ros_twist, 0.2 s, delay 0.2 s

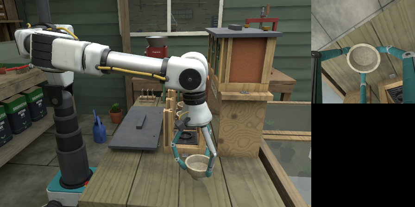R 676 -503 92, 11 0 -99, -47 88 -6, 72, tips 0 -41 199, 37 22 199, -37 22 199. Base. Camera 607 -1057 500, -10 93 -36, 100 9 -2

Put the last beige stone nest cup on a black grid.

twist: {linear: {x: -0.021, y: 0.176, z: 0.164}, angular: {x: 0.00, y: 0.00, z: 0.00}}
gripper: {position: 0.057}
thumb: {thumb_x: 0.000, thumb_y: 0.000, thumb_z: 0.000}
index: {index_x: 0.000, index_y: 0.000, index_z: 0.000}
middle: {middle_x: 0.000, middle_y: 0.000, middle_z: 0.000}
cmd_vel: {linear: {x: 0.000, y: 0.000}, angular: {z: 0.00}}
